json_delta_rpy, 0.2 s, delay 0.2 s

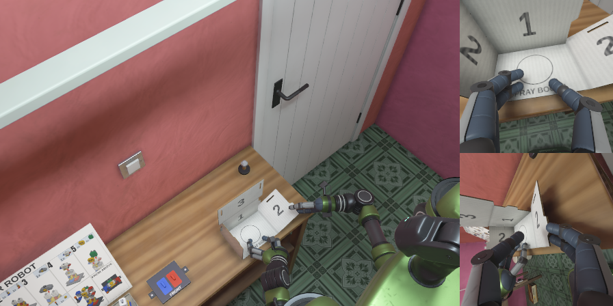R 488 -184 850, 61 59 -53, -7 -62 -78, 38, tips 0 -29 145, 12 24 145, -12 29 147. L 482 -1 801, 84 -4 -54, -15 -97 -17, 40, tips 0 29 145, 12 -28 147, -12 -28 146. Base. Camera 9 460 2400, 44 -32 -84, -59 -81 -1

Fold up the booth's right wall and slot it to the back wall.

{"right": {"position": {"x": 1.4, "y": 19.3, "z": 14.0}, "rotation": {"roll": -1.4, "pitch": 5.9, "yaw": 3.9}, "grip": 0.29, "index": {"index_x": 0.0, "index_y": 1.9, "index_z": 0.5}}, "left": {"grip": 0.45}}
